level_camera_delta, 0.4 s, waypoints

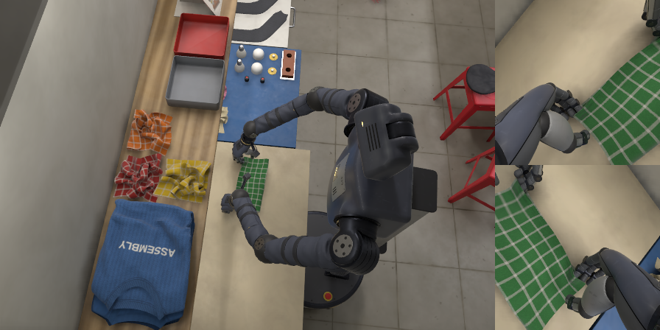R 24 1754 783, 38 92 1, -89 37 -25, 30, tips 15 24 124, 21 69 126, 4 69 125, -13 70 122, -27 72 110. L -19 1756 559, 38 92 -5, 86 -37 -34, 31, tips 15 -24 124, 21 -70 125, 4 -70 125, -13 -70 121, -28 -72 109. Base. Camera 1784, 1 92 39, 100 -1 0

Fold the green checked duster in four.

R495475503499498508501t500499500i500500500m500500500r500500500l500500500 L494474496502500508501t500501500i500499500m500500500r500500500l500499500 B500500500
